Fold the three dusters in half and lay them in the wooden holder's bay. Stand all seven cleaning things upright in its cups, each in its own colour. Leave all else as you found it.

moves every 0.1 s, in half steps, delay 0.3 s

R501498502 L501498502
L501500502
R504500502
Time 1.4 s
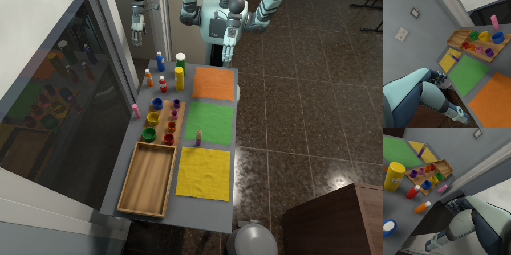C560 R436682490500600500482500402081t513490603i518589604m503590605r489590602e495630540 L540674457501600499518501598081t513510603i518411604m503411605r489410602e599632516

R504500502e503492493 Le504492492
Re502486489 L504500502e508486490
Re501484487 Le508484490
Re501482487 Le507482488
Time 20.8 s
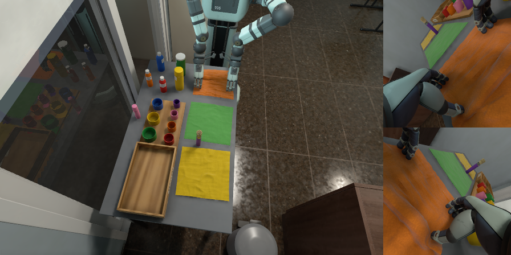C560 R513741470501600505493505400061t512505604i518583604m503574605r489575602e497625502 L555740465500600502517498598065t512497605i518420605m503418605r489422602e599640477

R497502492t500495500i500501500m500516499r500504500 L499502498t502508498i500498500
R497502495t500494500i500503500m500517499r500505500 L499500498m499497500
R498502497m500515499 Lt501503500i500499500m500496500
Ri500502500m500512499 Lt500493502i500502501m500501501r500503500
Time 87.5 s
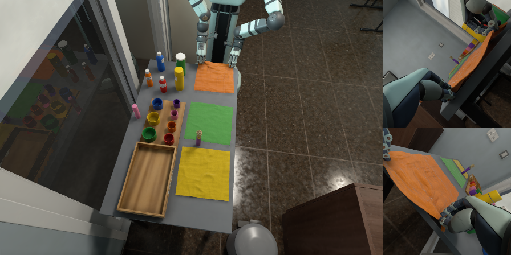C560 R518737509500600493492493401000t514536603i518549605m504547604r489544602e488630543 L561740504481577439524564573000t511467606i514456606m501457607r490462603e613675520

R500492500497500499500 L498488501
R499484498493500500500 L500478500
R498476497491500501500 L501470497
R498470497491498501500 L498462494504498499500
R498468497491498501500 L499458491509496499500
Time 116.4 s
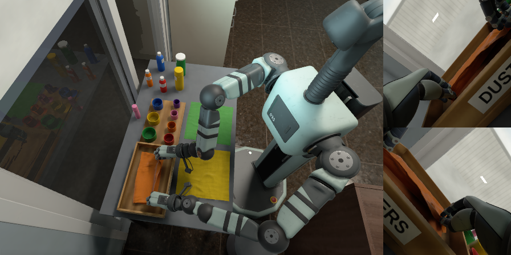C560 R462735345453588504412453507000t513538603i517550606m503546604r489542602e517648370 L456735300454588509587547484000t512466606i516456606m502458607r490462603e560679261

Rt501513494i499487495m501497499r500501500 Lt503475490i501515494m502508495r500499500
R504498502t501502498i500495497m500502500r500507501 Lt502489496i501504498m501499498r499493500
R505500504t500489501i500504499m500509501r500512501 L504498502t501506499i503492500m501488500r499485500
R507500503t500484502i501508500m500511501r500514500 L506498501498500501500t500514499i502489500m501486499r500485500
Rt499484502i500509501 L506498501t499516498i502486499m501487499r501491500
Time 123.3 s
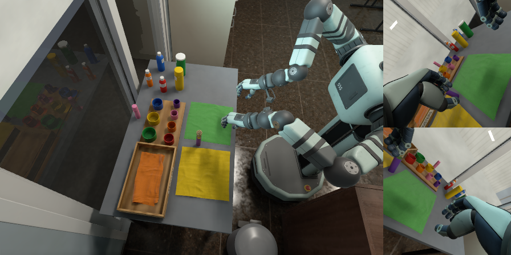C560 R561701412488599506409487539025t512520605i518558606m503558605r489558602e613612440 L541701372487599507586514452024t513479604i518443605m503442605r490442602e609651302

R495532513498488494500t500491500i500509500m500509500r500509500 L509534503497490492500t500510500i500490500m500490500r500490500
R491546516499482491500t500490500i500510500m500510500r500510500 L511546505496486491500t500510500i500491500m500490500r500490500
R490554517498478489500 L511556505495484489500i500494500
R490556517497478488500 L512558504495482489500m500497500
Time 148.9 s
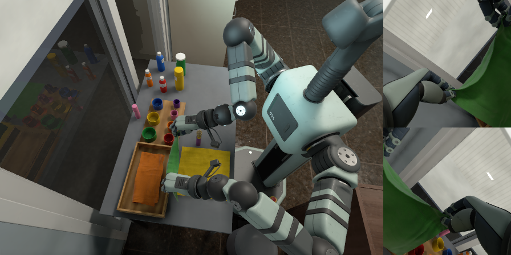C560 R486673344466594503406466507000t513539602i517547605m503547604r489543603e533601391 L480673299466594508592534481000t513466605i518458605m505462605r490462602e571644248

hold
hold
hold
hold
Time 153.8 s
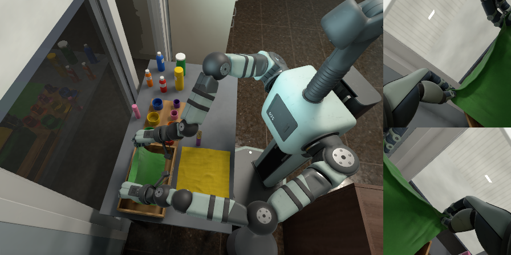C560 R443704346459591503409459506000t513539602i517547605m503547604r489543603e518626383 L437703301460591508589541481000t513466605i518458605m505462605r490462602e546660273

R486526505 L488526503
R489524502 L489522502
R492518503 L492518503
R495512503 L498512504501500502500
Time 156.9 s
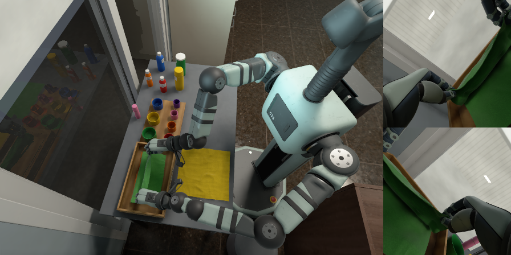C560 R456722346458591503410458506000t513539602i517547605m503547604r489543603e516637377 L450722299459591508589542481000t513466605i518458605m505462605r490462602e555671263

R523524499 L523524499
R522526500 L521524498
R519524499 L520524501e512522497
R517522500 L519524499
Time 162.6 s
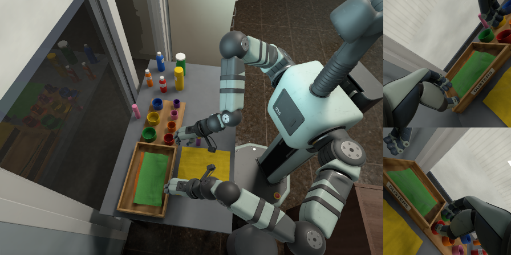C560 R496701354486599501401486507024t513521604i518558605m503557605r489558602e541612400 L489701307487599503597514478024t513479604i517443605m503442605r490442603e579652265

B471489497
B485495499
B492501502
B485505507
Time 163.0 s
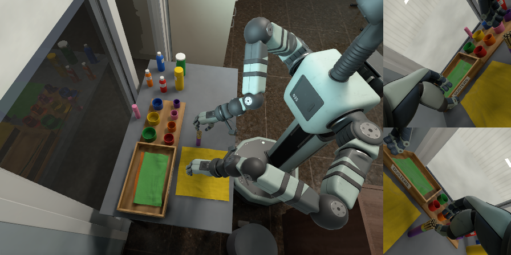C560 R514701369485599501401485509024t513521604i518558605m503557605r489558602e557613412 L506701322486599503596514477024t513479604i517443605m503442605r490442603e593652278

B469509512
B454512517
B446513520
B443514522
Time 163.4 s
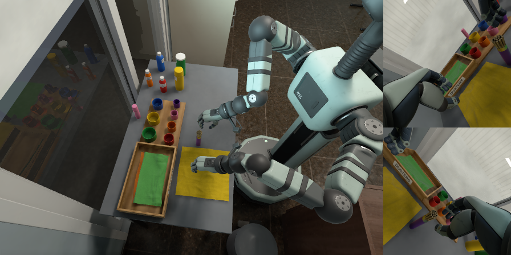C560 R517703367487599501401487507024t513521604i518558605m503557605r489558602e564612411 L510703321488599503597513478024t513479604i517443605m503442605r490442603e603652277

R499502503 B447513520
B454511517
B466508513
B481505508
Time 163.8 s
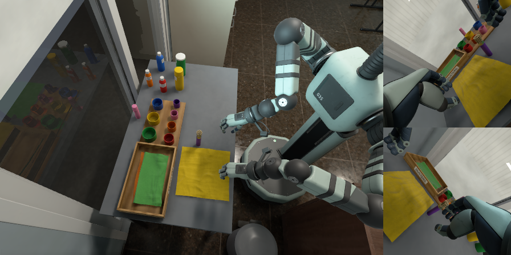C560 R547700361485599500401485501024t513521604i518558605m503557605r489558602e587612407 L543700314486599502598515484024t513479604i517443605m503442605r490442603e634652275

hold
hold
hold
hold
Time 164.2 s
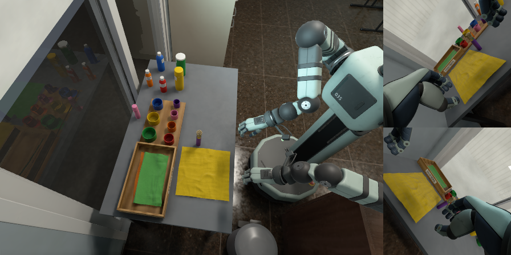C560 R560701358485599499401485498024t513521604i518558605m503557605r489558602e597613406 L557701311486599502598514487024t513479604i517443605m503442605r490442603e647652276

hold
hold
hold
hold
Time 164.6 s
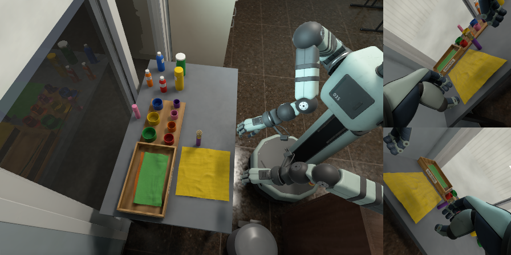C560 R558702358486599499401486498024t513521604i518558605m503557605r489558602e596612406 L555702311487599502598513487024t513479604i517443605m503442605r490442603e647652275

hold
hold
R498506501499498498500t500497500i500503500m500504500r500504500 L497506499499500498500t500503500i500496500m500497500r500497500
R492516498499494496500t500493500i500507500m500507500r500507500 L491516497499502496500t500507500i500493500m500493500r500493500
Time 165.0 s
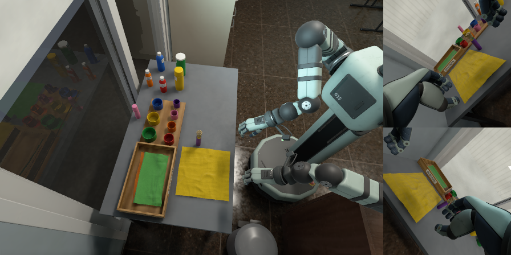C560 R559701358486599499401486498024t513521604i518558605m503557605r489558602e597612406 L556701311486599502598514487024t513479604i517443605m503442605r490442603e647652275

R481534496502490492500t500490500i500510500m500510500r500510500 L478532493498504494500t500510500i500490500m500491500r500491500
R474546494502486489500t500490500i500510500m500510500r500510500 L469542490496504491500t500510500i500490500m500490500r500490500
R470554491501484487500 L464552486497504488500
R469556490501484487500i500503500 L463554484497506488500i500497500
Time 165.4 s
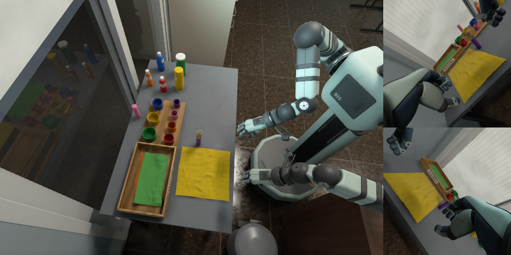C560 R557704357488599499401488495034t513517604i518563605m503563605r489563603e594615406 L554704310489599502598512486033t513483604i517438605m503437605r490437603e644653277

R469558490501482487500 L464556483497506488500m500499500
R469560490501482487500 L465556485498506489500
R474560494502486489500 L469558487499504491500
R481562496502490492500 L474560491497502492500
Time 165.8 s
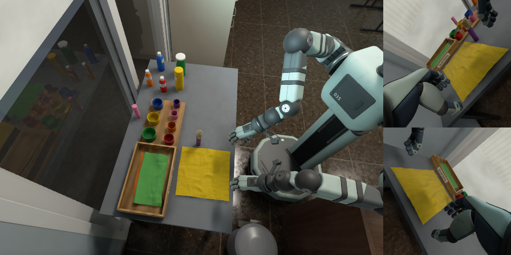C560 R551716355498600500401498483050t513509604i518571605m503571605r489571603e588624408 L547716307498600500598502482049t513491604i517430605m503429605r490429603e635656285

R489560498 L485560496
R494554502500498500500 L493554500
R498542501 L499544503500500500500
R499528503 L501528502
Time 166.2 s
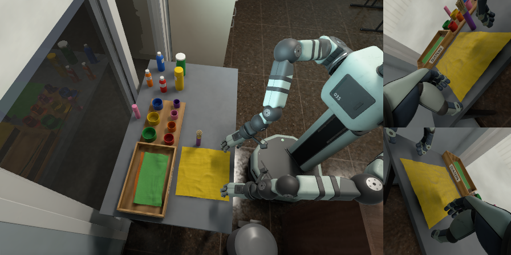C560 R546730353505600502404506474050t513508604i518571605m503571605r489571603e584634406 L540729304505600499598495480050t513492604i517430605m503429605r490429603e627661295

R499512503498500501500 L501512502
L504502502
hold
L504498502
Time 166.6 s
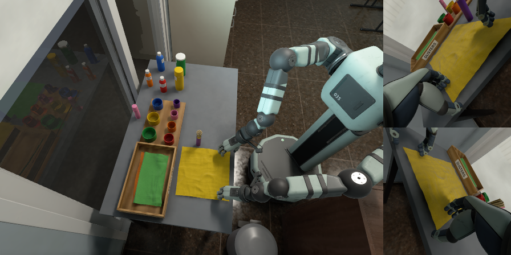C560 R545738353505600502404505474050t513508604i518571605m503571605r489571603e584639405 L539737304505600499598495480050t513492604i517430605m503429605r490429603e626665298

hold
hold
hold
hold
hold
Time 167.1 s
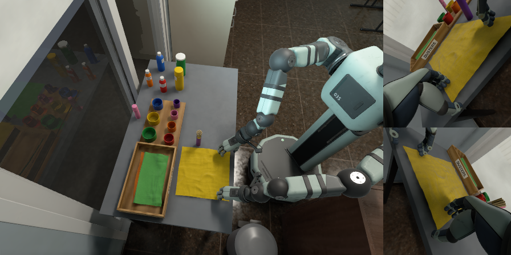C560 R545738353505600501404505474050t513508604i518571605m503571605r489571603e583639405 L539738304505600499598495480050t513492604i517430605m503429605r490429603e626665298

L507498503
hold
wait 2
R501502502 L503500501
R504508502 L504506502
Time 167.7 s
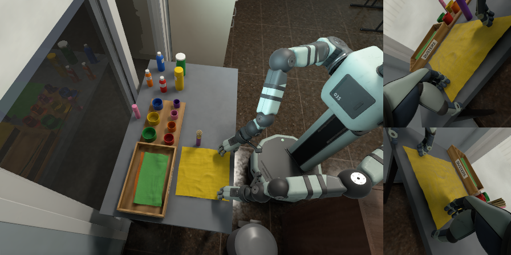C560 R545738353505600501404505474050t513508604i518571605m503571605r489571603e583639405 L539738304505600499598495480050t513492604i517430605m503429605r490429603e626665297

R504510502 L504510502
R501506502 L504508502
R501504502 L504504502
R501504502 L504502502
R501504502 L504504502
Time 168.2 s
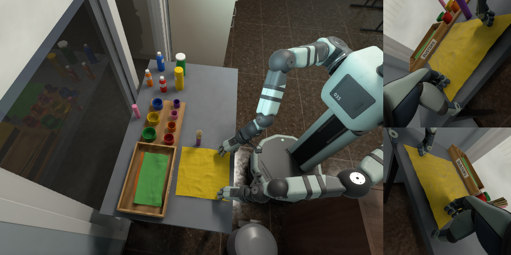C560 R545740353505600501404505474050t513508604i518571605m503571605r489571603e583640405 L540739304505600499598495480050t513492604i517430605m503429605r490429603e626666298

R501504502 L504504502
R504504502 L504504502
R504504502 L504506502
hold
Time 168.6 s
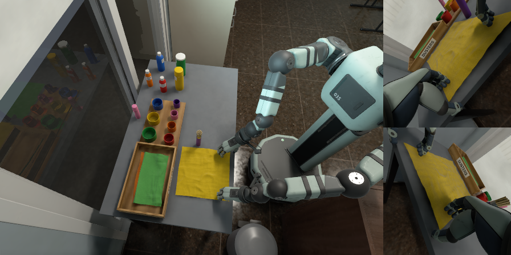C560 R545741353505600501404505474050t513508604i518571605m503571605r489571603e583641405 L540740304505600499598495480050t513492604i517430605m503430605r490429603e626667298

R501506502
R503506501m501499501 L506506501
R507504500i500500501 L507506500i500499500
R511506498 L511506498m500499501
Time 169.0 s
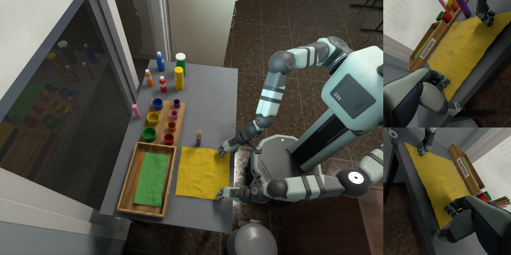C560 R545741353504600501404504474050t513508604i518571605m503571605r489571603e583641404 L539741304504600499598496480049t513492604i517430605m503430605r490429603e626667298

R515506494 L515506494
R520506491 L519506492
R524504489 L522506490
R525504488m501497500 L524508489m500505500
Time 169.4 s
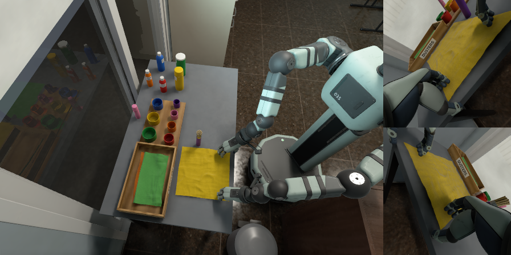C560 R545741353503600501403504474051t513508604i517572606m503572605r489571603e584641404 L540741304504600499598496480051t513492604i517429605m503427605r490429603e627667296

R525504488i500498499m501496500 L524506489m500507500
R524504489 L525506488m499509500
R524504489i500498499m501495500 L524506489m499510500
R524504489 L523506487m499511499
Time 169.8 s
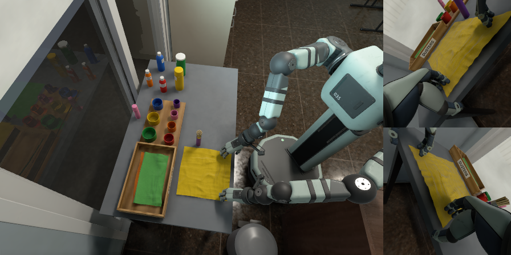C560 R549741351504600501403504474052t513508604i517571606m503573605r489571603e585641402 L543740302504600499598496479053t513492604i517429605m504423605r490429603e630666292

R524504489i500501500 L524506489m500510499
R522504490m501495500 L522506490m500509499
R522504490m501495500 L520506491
R520504494m501495500 L518506490i500502500
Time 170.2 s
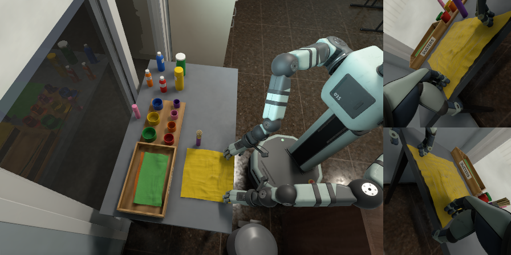C560 R552741349504600501403504474050t513508604i517570605m503572605r489571603e586641400 L547741300504600499598496480050t513492604i517429605m503429605r490429603e633666288

R517504496 L514506493i500504500m500502500
R512504497 L513506494i500505500m500500501
Rm501495500 Li500506500m500498501
Li500506500m500498501
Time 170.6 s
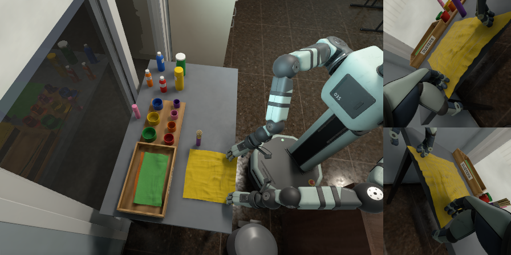C560 R555741348504600501403504474050t513508604i517571605m503571605r489571603e586641399 L549741299504600499598496480049t513492604i518426605m503435605r490429603e635666286

Lm500498500
L506506498m500498501
Li499501500m499497501
hold
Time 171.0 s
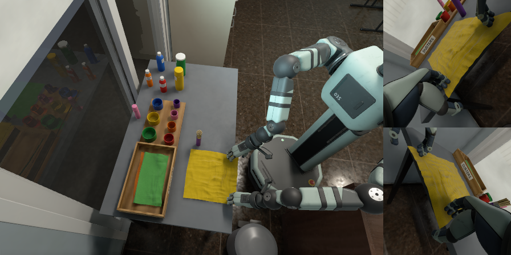C560 R555741347504600501404504474050t513508604i517571605m504570605r489571603e587641399 L550741299504600499598496480048t513492604i518431605m504432605r490429603e635666286

L506506498m499497501
L508506497m499496501
L511508498i500501500
Rm500497500 L512508497i501500500m499496501
Rm500497501 L512506497
Rm500498501 L512508497
Li500499500m500499501
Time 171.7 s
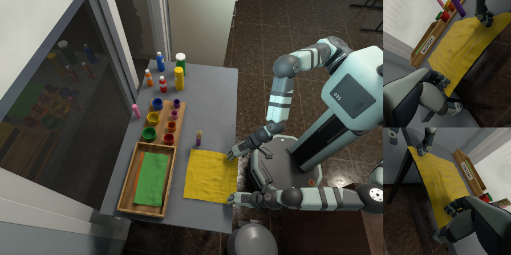C560 R555741347504600501404504474050t513508604i517571605m504570605r489571603e587641399 L550741299504600499598496480049t513492604i517431605m503430605r490429603e636666285

R507504500 L509508496m500501501
Rm500498500
Lm500503501
hold
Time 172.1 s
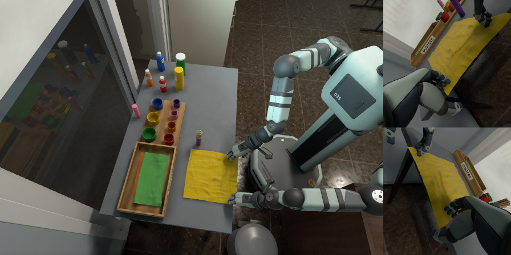C560 R555741347504600501404504474050t513508604i517571605m503570606r489571603e587641399 L551741298504600499598496479051t513492604i518430605m503426605r490429603e637665284

Lm499504500
Lm499505500
L509508499m499506500
hold
Rm501498500 L512506497m500507500
hold
L511506498m500508500
L511504498m500508500
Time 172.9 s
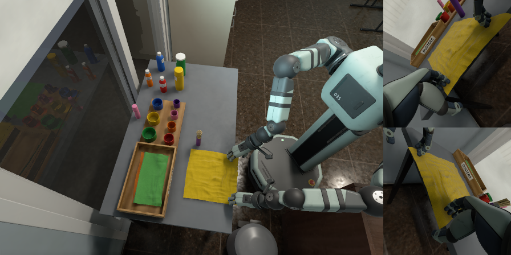C560 R555741347504600501404504474050t513508604i517571605m503570605r489571603e587641399 L552740298503600499598496479051t513492604i518430605m503426605r490429603e638665283

Lm500508500
Rm501499500
L503498501m500501500
Lm500496500
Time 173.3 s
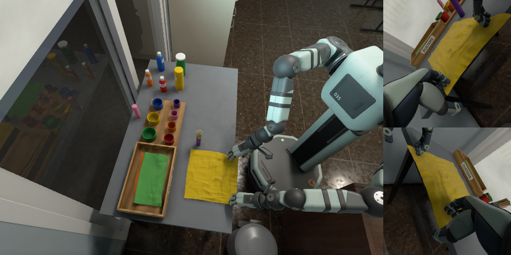C560 R555741347504600501404504474050t513508604i517571605m503570605r489571603e587641399 L553741298504600499598496480049t513492604i518430605m503430606r490429603e638665283

hold
Lm500496500
hold
hold
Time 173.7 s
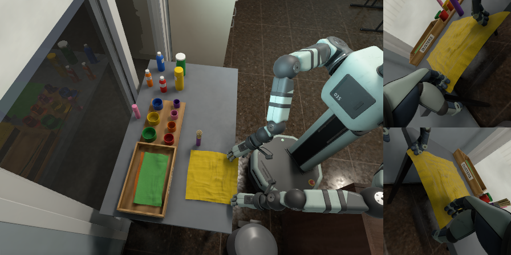C560 R556741347504600501404504474050t513508604i517571605m503571605r489571603e587641399 L553741298505600499598495480048t513492604i518430605m503432606r490429603e638665283

L498498501
hold
Rm500499501 Lm501498500
L501500502
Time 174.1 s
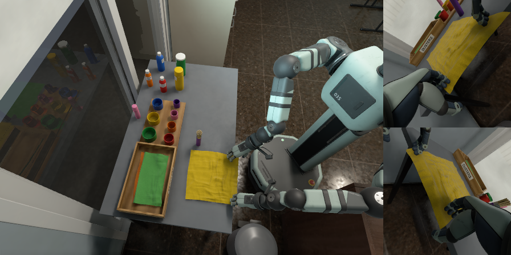C560 R556741347504600501404504474050t513508604i517571605m503571605r489571603e587641399 L553741298505600499598495480049t513492604i518430605m503430605r490429603e638665283

hold
hold
R506498501498498501500 L502492503502500506500m500498500
R508494502496498508500 L504488502503500512500t500501500i500499500m500497500
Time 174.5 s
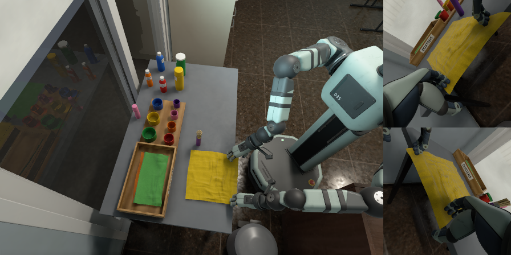C560 R556741347504600501404504474050t513508604i517571605m503571605r489571603e587641399 L553741297505600499598495480049t513492604i518430605m504430605r490429603e638665283

R510496500495500518500m501499500 L502494503503500519500m499499500
R513502501494500526500t500499500i500501500m500501499r500501500 L501502509505500525500i500499500
R514508503493500529500 L499506513507500529500
R511508502493500529500 L496506512506500530500
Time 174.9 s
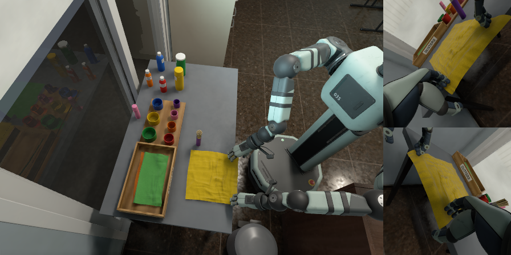C560 R556740347497600499404497473050t513508604i517571605m504570606r489571603e587640398 L553740298497600500598503480051t513492604i518429605m504428605r490429603e642666280

R507508503493500529500e507540481 L497508507506500530500
R502510503491500530500e502552489 L501508504506500530500
R499510503492500527500e496558493 L499508503506500530500
R499510503493500529500i500499500r500499500e502562492 L499508503507500529500m500501500
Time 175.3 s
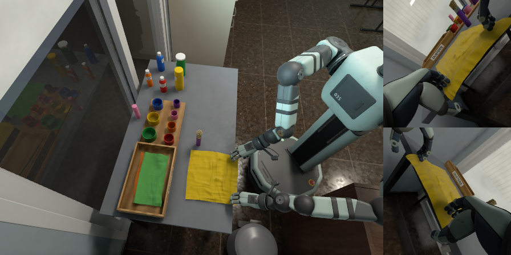C560 R558742347476597494407475474051t513507604i517572605m503571605r489572603e590646392 L551741300475597505595525480051t513493604i518429605m503428605r490429603e649672276

R498508504493500529500e507562493 L500506500507500529500
R501510502493500529500t500501500e510566490 L501508502505500528500t500499500i500501500
R501508502493500529500e512570497 L499508503505500528500
R499508503492498527500t500502500i500498500m500499500r500498500e509570506 L498508504506500527500t500498500i500502500m500502500r500501500
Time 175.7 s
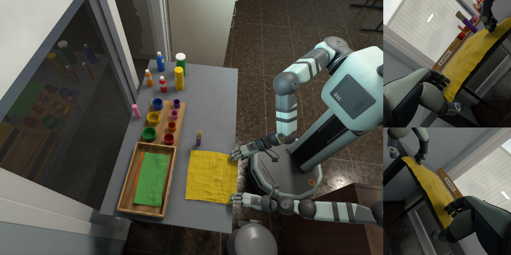C560 R557744347457589488414455476051t513507604i517571605m503571605r489572603e590658391 L550743300455589510587546482051t513493604i518429605m503429605r490429603e655680276

R495504503495500518500t500503500e502546511 L493504504503500519500t500496500m500501500r500502500
R492500506497500509500t500509500i500495500m500498500r500496500 L490498507501500509500t500491500i500505500m500503500r500504500
R491496504t500503500i500497500m500498500r500498500 L487494506501500504500t500497500i500503500r500502500
R491498504499500503500t500502500m500499500r500496500e494500509 L489498505501500504500t500497500i500503500r500504500
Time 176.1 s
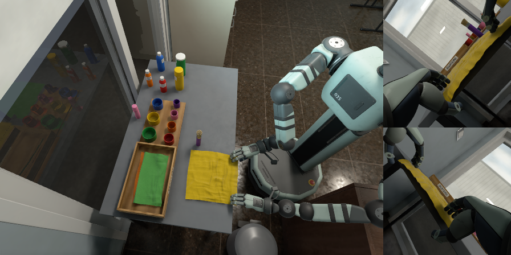C560 R555745347442580484423439479048t513509604i517569605m503571605r489570603e592671392 L549745300440579513577561484048t513491604i518430605m503430605r490429603e656688278

R492496503499500503500t500507499i500495500m500497500e492500510 L488498503t500491499i500506500m500504500
R492498503499500503500t500501500i500498500e494500509 L489498505499500503500t500499500i500502500m500503500
R495496503t500502500m500499500 L493496504t500496500i500503500
Rt500497500m500497500 L499498503500500500500t500504500i500499500
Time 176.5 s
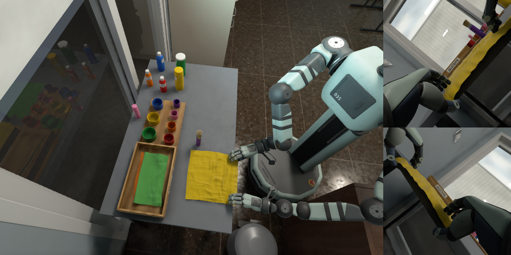C560 R553745347440578483425437479040t513515604i517566605m503569605r489566603e591672394 L546744301438577513576564484038t513484604i518435605m503433605r490434603e654689281

Rt500498500 Li500499500
hold
hold
Ri500501500r500499500 L502498503r500501500
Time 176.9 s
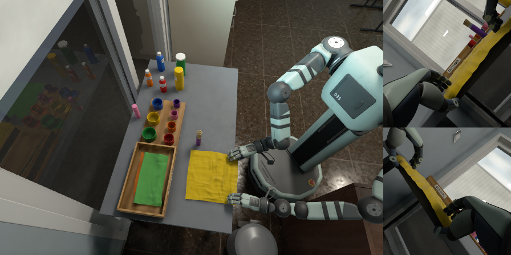C560 R552745347439577483425437479038t513515604i517565605m503565605r489565603e590672395 L545744301437577513575564484036t513484604i518436605m503435605r490434603e653689281

R504496502t500503500i500497500m500497500r500497500 L504496502m500501500r500504500
R506494501498500501500t500504500i500498500m500499500r500495500e496504505 L507494503t500495500i500503500m500502500r500506499
R507494500t500501500i500500501r500498500e495508511 L507492503t500499500i500501500r500502499
R507492500t500502500i500498500m500497500r500496500e496506512 L508492502t500497500i500504500m500504500r500503500
R507492500t500504500i500495500m500496500r500495500e496502508 L507492500t500497500i500505500m500505500r500504500
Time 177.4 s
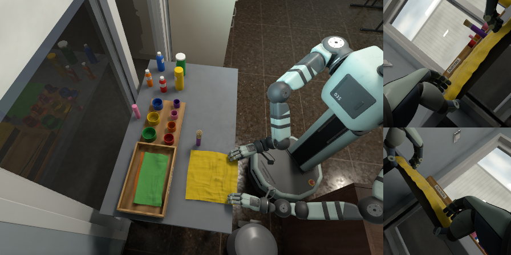C560 R552744347439577483426436479034t513516604i517563605m504563605r489563603e590672395 L545744301437577513575564484036t513485604i518436605m503436605r490438602e654689281

R506492501t500505500i500493500m500494500r500494500e498504508 L508492502t500495500i500505500m500505500
R506492501r500494499e498504508 L507492503i500505500m500505500r500505500
R506492501499502503500t500503500i500495500m500496500e497508507 L506492501t500497500i500505500m500505500r500505500
Rt500503500i500495500m500496500r500498500e499506503 L504494502t500497500i500504500m500505500
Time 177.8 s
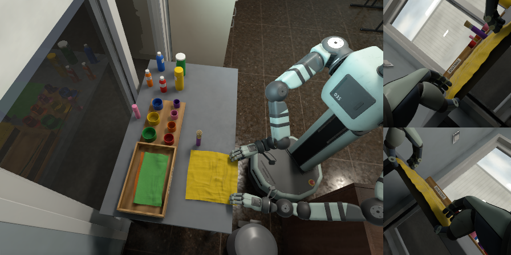C560 R553743346439577483426436479027t513520604i517559605m504559605r489557603e588674398 L547742301437577513575564484027t513481604i518442605m503441605r490442602e655688279

R504498502500500500500t500504500m500496500 Lt500497500i500503500
Rt500501500i500499500m500501500r500499500 Lt500496500
Rt500506499i500496499m500499500r500495500 Lt500498500i500502500r500502500
Rt500501500i501500500r501500500 Lt500492498i500506498m500503499r500505500
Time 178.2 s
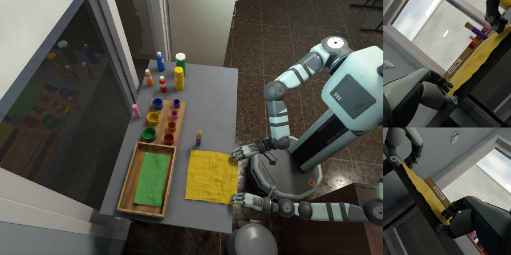C560 R553742346438577483426436480017t513523604i517553605m504554605r489553602e588675399 L547742301437577513575564484018t513477604i518447605m503447605r490447602e656687279

Rt500502500i500498500m500499500r500499500 Lt501485495i499510497m500506498r500506500
Rt501508498i500495499m500498499r500497500 Lr500505500
Rt500499500i500501500m500500501r500502500 Lt501493498i500505499r500503500
Rt499498500m500500501 Lt500498500i500502500m500501500r500502500
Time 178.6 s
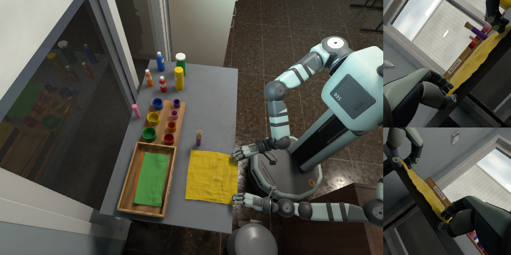C560 R554742346438577483426436480014t513526604i518552605m504553605r490552602e588675399 L547742301437577513575564484006t513469603i518452604m503450604r490451602e656687279

Rt499496501r500503500 Lt500500501r500502500
Lr500502500
Lr500502500
Lt500501500i500501500r500502500
